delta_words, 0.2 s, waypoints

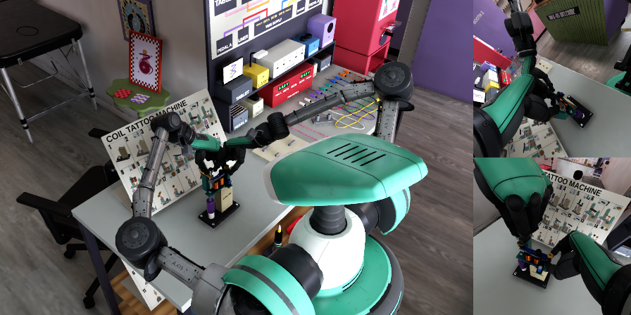R -29 890 992, -30 90 -31, -77 -4 64, 3, tips 15 34 124, 16 59 125, 6 45 63, -10 43 56, -22 42 51. L -78 838 936, 4 100 1, -90 4 -43, 4, tips 16 -34 124, 16 -59 125, 7 -45 63, -10 -42 56, -22 -42 51. Base. Camera 1950, 0 65 76, 100 0 0

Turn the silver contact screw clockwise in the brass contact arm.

R right 0 tipaway 0 close 3t500518493i503480492m500500500r500500500l500500500 L down 1 near 1 close 4t501490497i501509497m500501501r500500500l500500500 B500500500
